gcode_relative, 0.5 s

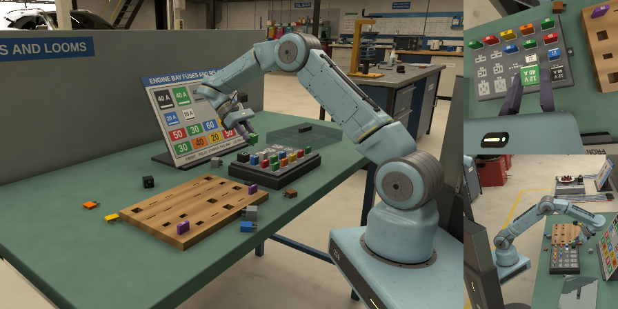R 342 -380 114, -47 59 -65, 78 63 1, 27. Base. Camera 576 676 429, -16 -93 -33, -99 17 0

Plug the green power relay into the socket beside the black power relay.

G91 G1 X-3.7 Y-2.8 Z-30.9 A1.5 B1.2 C1.4 S18.0
